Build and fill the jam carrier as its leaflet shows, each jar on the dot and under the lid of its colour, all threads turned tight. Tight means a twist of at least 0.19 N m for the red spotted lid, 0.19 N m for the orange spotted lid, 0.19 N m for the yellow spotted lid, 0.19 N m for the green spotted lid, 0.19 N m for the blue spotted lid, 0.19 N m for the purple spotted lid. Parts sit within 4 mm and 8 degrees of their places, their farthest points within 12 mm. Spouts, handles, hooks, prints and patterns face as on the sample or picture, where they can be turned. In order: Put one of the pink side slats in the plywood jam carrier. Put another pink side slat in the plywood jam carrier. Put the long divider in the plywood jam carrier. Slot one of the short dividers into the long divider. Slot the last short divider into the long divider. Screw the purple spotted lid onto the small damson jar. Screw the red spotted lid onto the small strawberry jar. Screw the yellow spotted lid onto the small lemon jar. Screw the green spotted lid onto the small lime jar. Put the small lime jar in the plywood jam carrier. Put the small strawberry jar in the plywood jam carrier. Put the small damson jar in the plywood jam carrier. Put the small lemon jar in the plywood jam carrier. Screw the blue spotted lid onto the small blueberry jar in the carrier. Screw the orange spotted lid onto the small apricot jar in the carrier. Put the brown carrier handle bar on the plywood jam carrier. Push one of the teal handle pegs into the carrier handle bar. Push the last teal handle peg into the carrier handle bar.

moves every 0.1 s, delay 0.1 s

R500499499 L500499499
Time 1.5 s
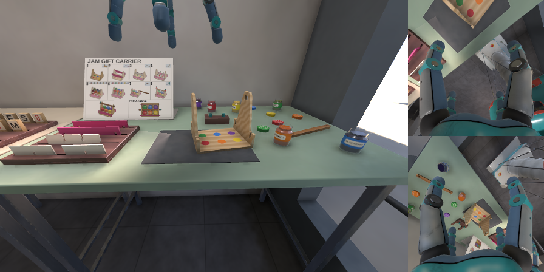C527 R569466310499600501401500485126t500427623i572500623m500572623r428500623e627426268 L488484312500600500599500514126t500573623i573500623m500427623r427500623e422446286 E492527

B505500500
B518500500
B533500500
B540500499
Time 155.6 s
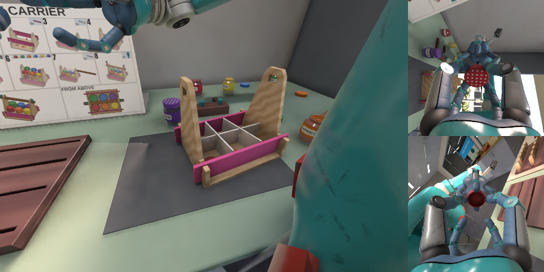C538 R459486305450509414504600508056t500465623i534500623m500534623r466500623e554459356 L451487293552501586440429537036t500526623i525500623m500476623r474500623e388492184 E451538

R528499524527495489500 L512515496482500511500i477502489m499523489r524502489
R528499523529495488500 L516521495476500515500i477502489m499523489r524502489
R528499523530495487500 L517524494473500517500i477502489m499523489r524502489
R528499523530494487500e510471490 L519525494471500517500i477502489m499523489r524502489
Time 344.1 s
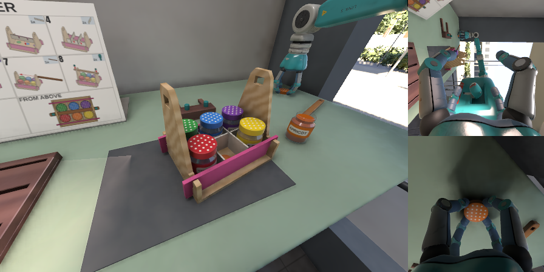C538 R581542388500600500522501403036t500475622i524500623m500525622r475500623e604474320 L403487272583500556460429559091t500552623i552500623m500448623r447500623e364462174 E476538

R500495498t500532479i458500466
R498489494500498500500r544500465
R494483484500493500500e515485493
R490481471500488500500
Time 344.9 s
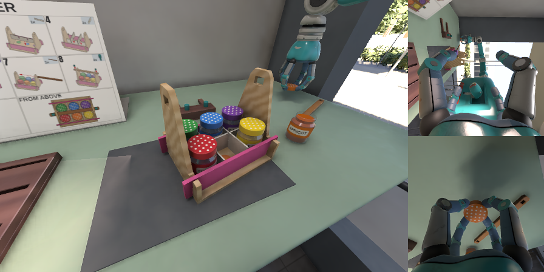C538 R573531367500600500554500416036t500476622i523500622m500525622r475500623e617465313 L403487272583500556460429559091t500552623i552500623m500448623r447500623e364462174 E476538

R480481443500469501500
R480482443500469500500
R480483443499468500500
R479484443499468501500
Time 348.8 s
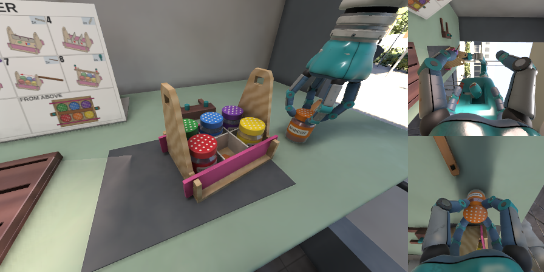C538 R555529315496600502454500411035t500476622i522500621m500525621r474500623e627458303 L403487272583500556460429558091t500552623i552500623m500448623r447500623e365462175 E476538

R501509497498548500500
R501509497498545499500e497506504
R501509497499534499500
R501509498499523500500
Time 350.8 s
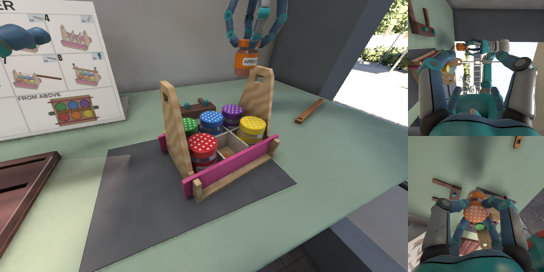C538 R521497333496600498506498400035t500476622i522500621m500525622r474500623e596459324 L458486296583500555461430559091t500552623i552500623m500448623r447500623e365481209 E476538

R455463487500446501500e455469507 L537499515
R457464479500448501500e456465502 L526499509
R459466472500450501500e456468498 L516499505
R461469467500458501500e458472495 L507498503
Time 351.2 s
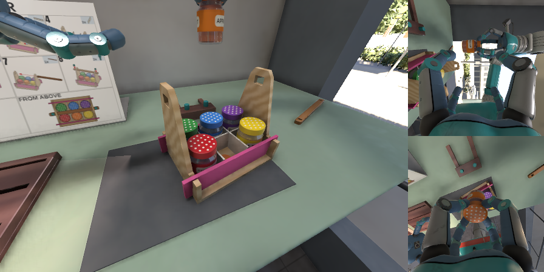C538 R501482326499600495576498435035t500476622i522500621m500525622r474500623e575448328 L473487302583500556461430559091t500552623i552500623m500448623r447500623e372485227 E476538

R463474464500468501500e460474492
R465481466500480501500e462480491
R467489469500491501500
R470495475500497500500
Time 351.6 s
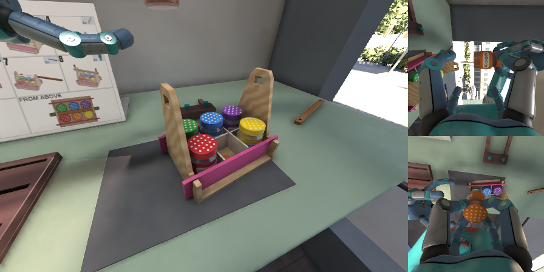C538 R485473312500600495596499472035t500476622i522500621m500525622r474500623e557437325 L474487303583500556461430559091t500552623i552500623m500448623r447500623e373485229 E476538

R474498480 Lt500496500i496500500m500505500r505500500
R481498486 Lt500488500i488500500m500513500r513500500
R489499491 Li488500500r513500500
R495499496 L501499499t500492500i488500500m500512500r512500500
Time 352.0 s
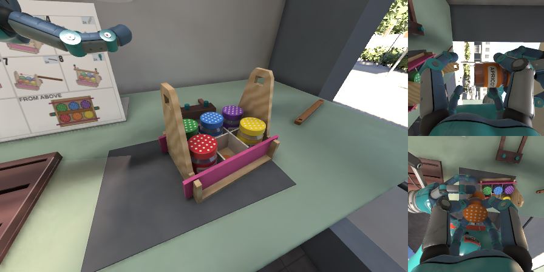C538 R475472304500600495596498473035t500476622i522500621m500525622r474500623e543435321 L474487303583500556461430559072t500543623i544500623m500458623r457500623e373485229 E476538

Lt500492500i488500500m500512500r512500500
R500498499 Lt500489500i488500500m500511500r499500500
Lt500495500i495500500m500505500
Lt500503500i495500500m500504500
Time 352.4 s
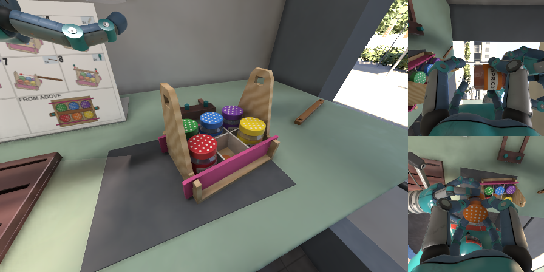C538 R474472303500600495596498473035t500476622i522500621m500525622r474500623e543435321 L474487303583500556461430559054t500536623i532500623m500469623r460500623e373485228 E476538

Lt500487496i482500493m500518493r524500494
Lt500472489i465500481m500535481r542500483
Lt500463481i459500469m500541469r550500470
Li473500480m500527480
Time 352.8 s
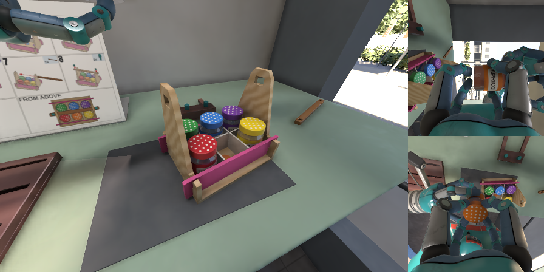C538 R474472303500600495596499473035t500476622i522500621m500525622r474500623e543435321 L474487303583500556461430559034t500534622i514500617m500486617r464500623e373485229 E476538

R501498499501501500500 Lt500465481i477500484m500523484r548500470
R501499500501506500500 Li479500485m500521485
R501499500500514500500 Li479501485r549501470
R501499499500526499500 Lt500466482i480501485m499521485r548501470
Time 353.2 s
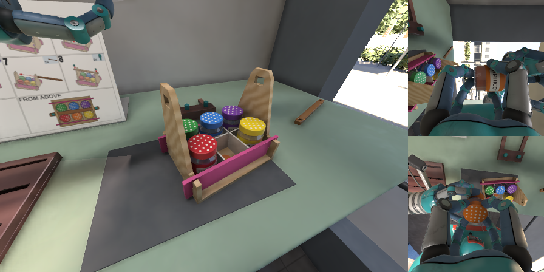C538 R474472303499600495594499467035t500476622i522500621m500525622r474500623e543434321 L474487303583500556461430559032t500534622i512500616m500489616r463500622e373486229 E476538

R502499499500536499500 Li480501486m499520486r548501471
R501499499501542500500 L500498498501500500500i481501486m499519486r547501471
R501499499501545500500 Lt500467483i481502487m498519487r547502472
R501499499500547500500 Li481502487m498519487r547502472
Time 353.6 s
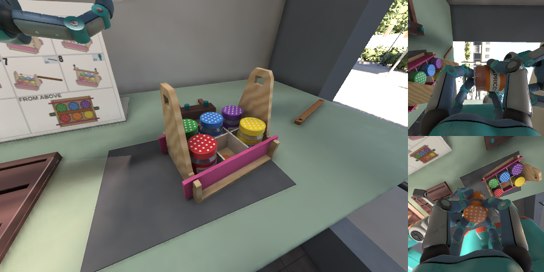C538 R474472303497600496563499423035t500476622i522500621m500525622r474500623e545432321 L474487303583500556461429559032t500534622i512500616m500489616r463500622e373485229 E476538

R501499499500546500500 Li482502487m498519487r547502472
R501499499501545500500 Li482503487m498518487r546502472
R500498499501543500500 Li482503488m497518488r546503473
R500498499500539500500 Li482503488m497518487r546503472
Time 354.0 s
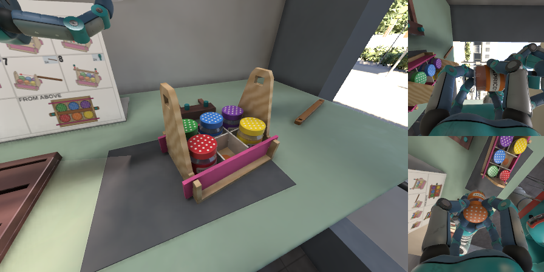C538 R474472303495600499500499400035t500476622i522500621m500525622r474500623e547427319 L474487303583500556461429559032t500534622i512500616m500489616r463500622e373485228 E476538

R500498499500534500500 Li482503488m497518488r546503472
R500499499500530500500 Li483503488m497518488r546503472
R500499499501528501500 Li483504489m497517488r546503472
R500498500501526501500 Li483504489m497517489r546503472
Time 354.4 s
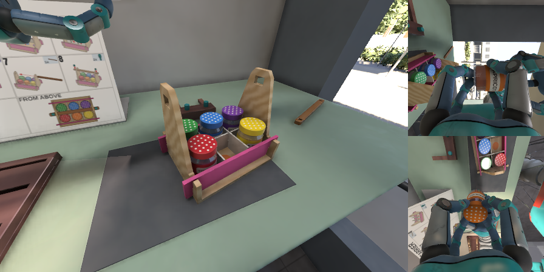C538 R474472303495600501448498414035t500476622i522500621m500525622r474500623e547422317 L474487303583500556461429559032t500534622i512500617m500488617r464500622e372485229 E476538

R500498500500524500500 Li483504489m496517488r546504472
R500498500500518500500 Li483504489m496517489r546504472
R500499500501512500500 Lt500468484i484504489m496517489r546504473
R500499501501507500500 Li484504489m496516489r545504474
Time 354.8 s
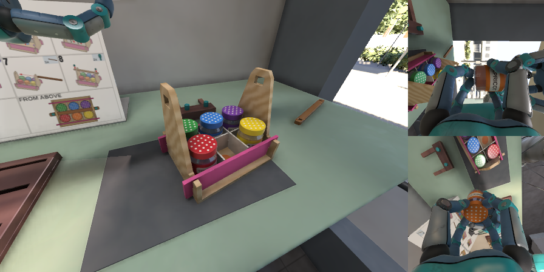C538 R474472303496600502429498429035t500477621i523500621m500525622r475500623e547421315 L474487303584500555462429559032t500534622i512500617m500488616r464500622e373485229 E476538

Li484505489m496516489r543504476
Lt500468484i485505490m496515490r543504476
Li485505490m496515490r544504475
R501498500 Lt500475490i488502493m498511493r536502484
R501498500501500501500 Lt500491498i496501498m499504498r514502497
R501498500501498501500 Lt500501500i501500500m500499500r500500501
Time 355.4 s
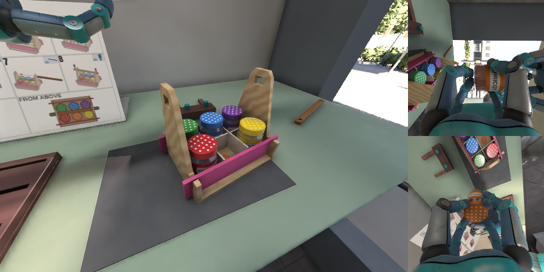C538 R474472303496600502427499431035t500477621i523500621m500525622r475500623e547420315 L474487303584500554462429560033t500535623i512500617m500488616r464500621e373485229 E476538

R500499500500498500500 Lt500502499i502500500m500498500r499500500
R500499500500497500500 Lt500502499i503500500m500496501r498500500
R500499500501497500500 Lt500502499i504500500m500495501r497500500
R501499500501498500500 Lt500511500i524500505m500475505r487500501
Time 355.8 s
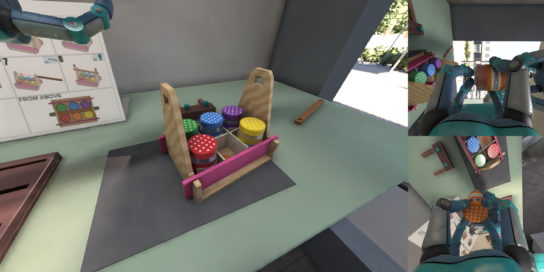C538 R474472303496600502430498428035t500477622i523500621m500525622r474500623e547421315 L474487303583500555461429559039t500539623i514500617m500487616r462500622e373485229 E476538

R501499499500497500500 Lt500520500i534500506m500466506r482500501
R502499499 Lt500520499i531500504m500470505r487500501
R506498502 L495499497t500507500i519500501m500481502r495500500
R512498507500499500500e512498502 L488499494t500496500i509500500m500491500r501500500
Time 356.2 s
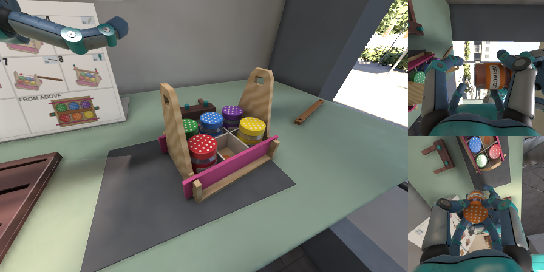C538 R474472303496600502433498426035t500476622i523500621m500525622r474500623e547421316 L474487303583500556461429559087t500558623i543500623m500457623r447500623e373486228 E476538

R522498512500498500500 L478499490t500493501m500495500
R531499512500494500500 L468499485i502500500
R535500499500484500500 L457499480i502500500
R534502482500472500500 L449499477t500499500
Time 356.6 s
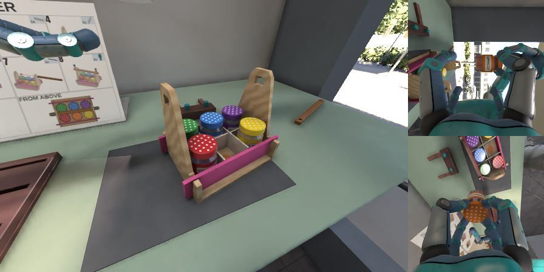C538 R483472308495600502436498423035t500476622i523500621m500525622r474500623e557421318 L464487299583500556461429559092t500553623i551500623m500448623r447500623e368484218 E476538

R531506464500459500500 L444499474i501500500e487483444
R528510454500450500500t500531480i459500466m501457467 L443499474
R526517458500446500500 L443498475500500500500
R524524470499445500500m501457467 L443499475
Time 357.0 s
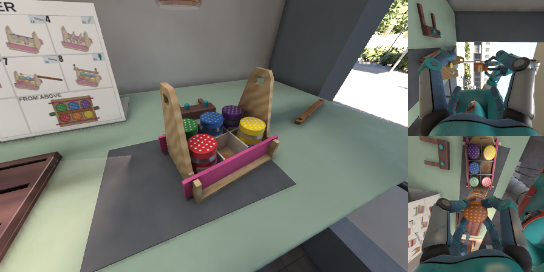C538 R497476295495600500488499401035t500476622i523500621m500525622r474500623e567424320 L441487289583500556461429559091t500553623i552500623m500448624r447500623e363477195 E476538

R523534491499446500500m501457467 L445499475
R522543508499446501500m501457467 L446499476
R518549516499448501500m501457467e519541512 L454499480e503479481
R513550516500451500500m501457467 L463499483
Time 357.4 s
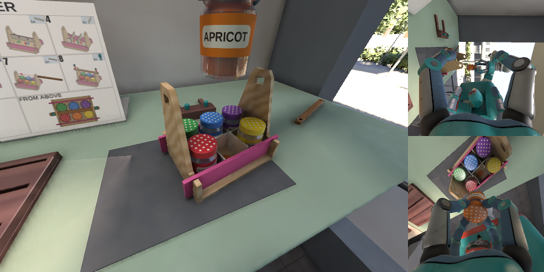C538 R507491290497600496565499424035t500476622i523500621m500525622r474500623e572437326 L416487278583500556461429558091t500553623i552500623m500448624r447500623e363467178 E476538

R507543511500462500500m501457467 L475499488
R504536505500474500500m501457467 L485499492
R502524502500487501500m501457467 L493499496
R501514500m501457467
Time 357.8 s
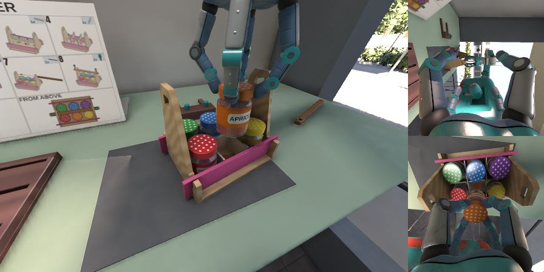C538 R511511295500600494596499471035t500476622i523500621m500525622r474500623e576452329 L404487272583500556460429558091t500553623i552500623m500448624r447500623e364462174 E476538

R500505499m501457467
Rm502457467
Rm502457467
Rm502457467
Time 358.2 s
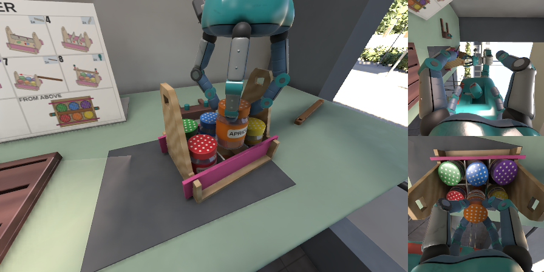C538 R511515295499600494597499475035t500476622i523500621m500525622r474500623e576455329 L403487272583500556461429558091t500553623i552500623m500448624r447500623e364462174 E476538

Rm502457467
Rm502457467
Rm502457467
Rm502457467
R500499500m502457467
R500500500501499500500m502457467
R500501500m502457467
R501503500501499500500m502457467
R501506501502499501500m502457467
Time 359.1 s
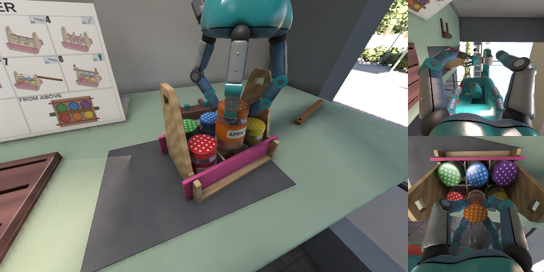C538 R511516295499600495597499476035t500476622i523500621m500525622r474500623e576455329 L403487272583500556461429558091t500553623i552500623m500448624r447500623e364462174 E476538

R500509501m502457467
R500512500m502457467
R500515500m502457467
R501516499m502457467
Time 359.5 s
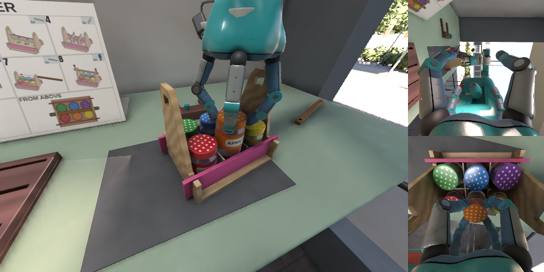C538 R511521296499600497597501476035t500476622i523500621m500525622r474500623e576458329 L403487272583500556460429558091t500553623i552500623m500448624r447500623e364462174 E476538

R501514499m502457467
R500510499m502457467
R500506499i459500465m502457467
R500502500m502457467
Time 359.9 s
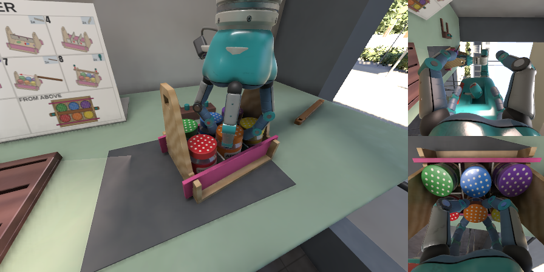C538 R511527296499600497597500476035t500476622i523500621m500525622r474500623e575463330 L403487272583500556461429558091t500553623i552500623m500448624r447500623e364462174 E476538

R500500500m502457467
Ri459500466m502457467
Rm502457467
Rm502457467
Rm502457467
Rm502457467
Rt500524487i466500477m502465478r537500477
Rt500509497i486500495m501486495r515500495
Rt500499500i500500501m500500501r499500500
Rt500498500i502500500m500502500r499500500
Rt500497500i502500500m500502500r498500500
Ri502500499m500502499r498500499
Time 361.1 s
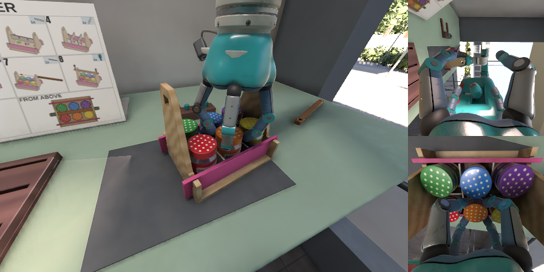C538 R511527296499600497597501476040t500474622i525500622m500527623r472500623e575463330 L403487272583500556461429558091t500553623i552500623m500448624r447500623e364462174 E476538

hold
Rm500501500
R501498499i502500500r498500500
R501492499t500498500i504500501m500502501
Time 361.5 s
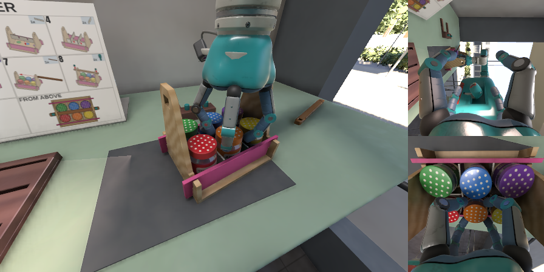C538 R511527296499600497597501476044t500472622i527500621m500529622r470500623e575463330 L403487272583500556460429558091t500553623i552500623m500448624r447500623e364462174 E476538

R500483500t500497501
R500470500i503500501
R503458500500498500500t500501501i499500501m500498501r503500501e505470497 Le500500501
R512451501500492500500t500507498i490500497m500489497r511500497
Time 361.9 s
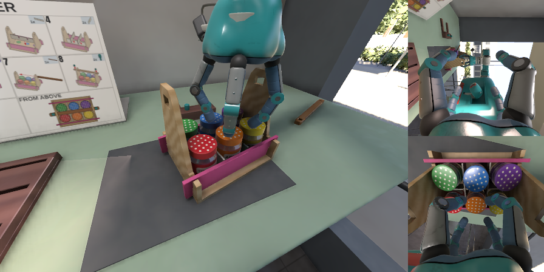C538 R511516296498600497597501477047t500470623i530500623m500530623r469500623e577455329 L403487272583500556461429558091t500553623i552500623m500448624r447500623e364462174 E476538

R523451502500484500500t500502500i498500500m500498500r502500500
R538464506500474500500t500509497i489500497m500488496r512500496
R551479512501466500500t500498501i503500502m500503501r497500501
R556495519501462500500
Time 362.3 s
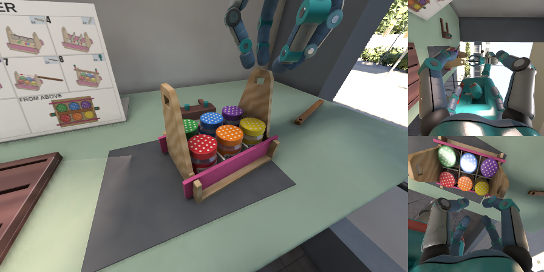C538 R524501298499600497600501507032t500477621i522500621m500522621r478500621e589447325 L403487272583500556460429558091t500553623i552500623m500448624r447500623e365462174 E476538

R555507523500459500500i506500502r494500502
R551516527500459500500
R548521530501459500500
R544526534501459501500
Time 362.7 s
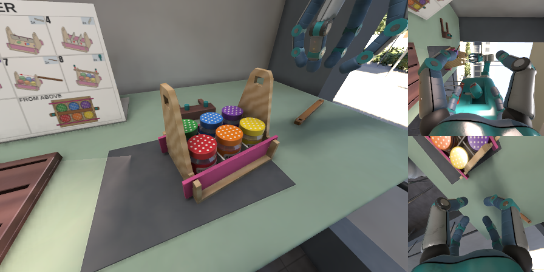C538 R547505309500600498579501562042t500472623i528500623m500527623r472500623e616447311 L403487272583500556461429558091t500553623i552500623m500448624r447500623e364462174 E476538

R539529536501459501500
R534534537501459501500
R528536534501463501500
R520536526501471500500
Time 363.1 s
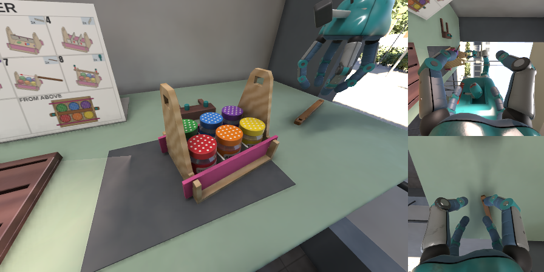C538 R563519325500600499531501595042t500472623i528500623m500527623r472500623e628449299 L403487272583500556461429558091t500553623i552500623m500448624r447500623e364462174 E476538

R511533516501480500500e497509506
R505525508501489500500e498507505
R501514503
R500506499
